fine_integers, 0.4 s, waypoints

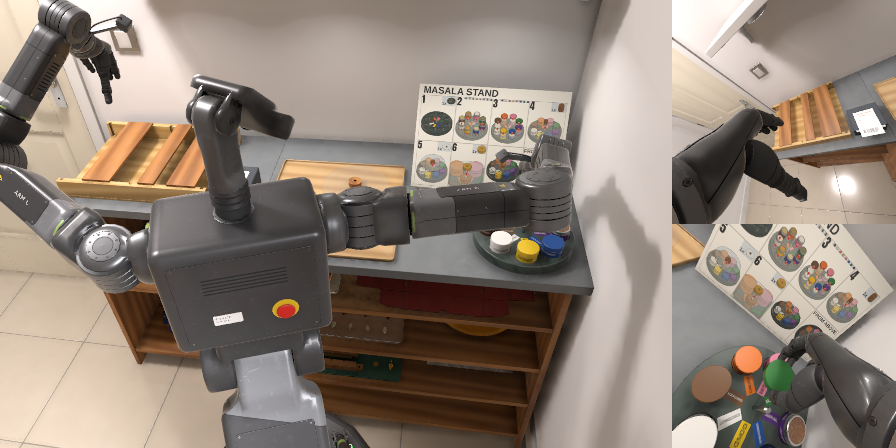R 284 -719 116, -5 2 -100, 95 -32 -5, 44, tips 15 16 124, 24 75 125, 6 75 125, -10 43 56, -22 42 51. L 493 241 466, 1 0 -100, -100 2 -1, 96, tips 15 12 123, 21 -106 124, 4 -106 125, -13 -107 122, -28 -104 102. Base. Camera -759 -55 1053, 74 -12 -66, -20 -98 -5
28399,-71928,11563,-25149,-18082,435,4421,1484,1608,12431,2424,7539,12549,572,7518,12471,-1002,4323,5576,-2198,4191,5112,49251,24138,46606,-21969,22407,-70,9600,1507,1200,12308,2109,-10566,12423,398,-10620,12530,-1253,-10689,12155,-2813,-10438,10221,0,0,0

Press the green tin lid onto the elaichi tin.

27043,-79117,10296,-26213,-16422,532,2975,1898,5820,10993,2168,5266,11995,546,5583,11844,-1013,4349,5551,-2160,4195,5125,49278,24131,46587,-21969,22410,-59,9600,1507,1199,12309,2109,-10566,12424,398,-10619,12530,-1253,-10689,12155,-2813,-10438,10221,-15,4,0
